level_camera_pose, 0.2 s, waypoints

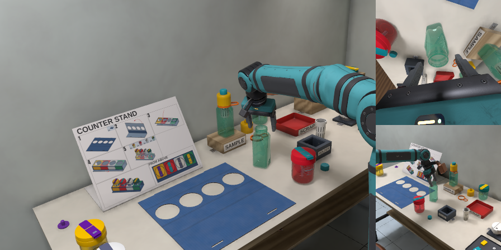R 218 569 1203, 16 94 29, -87 -1 50, 80. Camera 1534, -4 41 91, 100 10 0
R555642551516594529413499550080

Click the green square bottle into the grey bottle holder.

R554653551516594529413499550080
